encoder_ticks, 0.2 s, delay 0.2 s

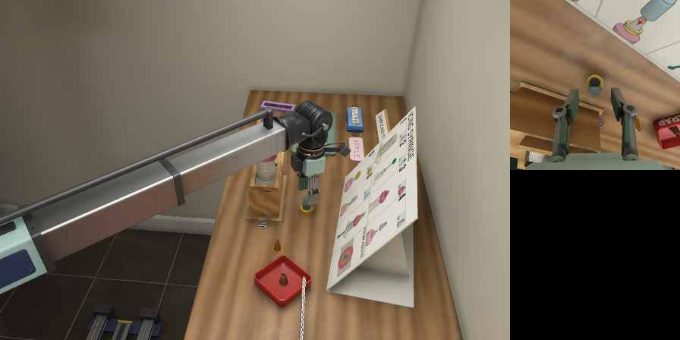R joints 50 91 245 246 0 -91 -164, 666 -723 67, 0 1 -100, -91 -41 0, 50. Torso joints 606. Camera -303 -692 895, 78 9 -62, 10 -100 -2
2613,3085,245,246,2051,1008,184,50,606

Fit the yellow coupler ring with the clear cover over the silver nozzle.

2612,3053,245,245,2047,1043,185,50,606
